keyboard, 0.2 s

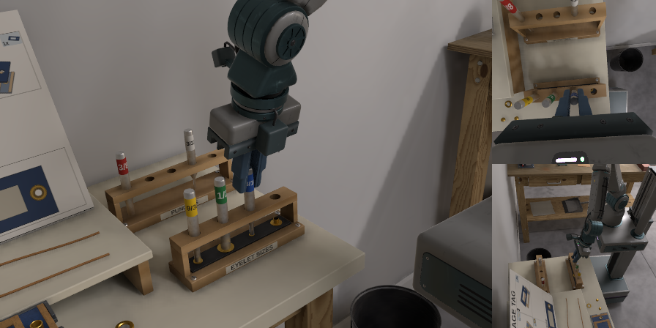R -20 339 630, -16 96 22, 80 0 60, 14. Camera 448, -3 45 89, 100 6 0

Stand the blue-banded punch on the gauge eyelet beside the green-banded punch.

> f1 z12
